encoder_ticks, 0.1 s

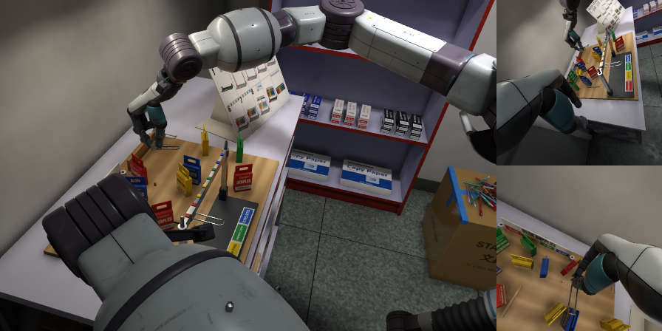R joints 127 32 -104 78 78 -65 57, 905 -124 161, -19 6 -98, 98 -9 -19, 0, tips 22 46 153, 25 72 155, 9 56 79. L joints 134 70 -100 103 111 -59 -26, 711 332 252, 0 0 -100, -57 82 0, 11, tips 21 -36 153, 23 -81 155, 9 -54 93. Torso joints 420. Base. Camera 482 660 756, 16 -78 -60, -96 -26 8
3491,2410,870,2941,2939,1307,2701,0,22,46,153,25,72,155,9,56,79,3572,2839,909,3214,3317,1378,1750,11,21,-36,153,23,-81,155,9,-54,93,420,0,0,2048

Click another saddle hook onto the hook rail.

3509,2398,881,2980,2999,1257,2720,1,25,67,145,28,52,147,9,55,80,3571,2839,908,3215,3316,1379,1750,12,22,-35,153,23,-81,155,9,-54,93,421,0,0,2048
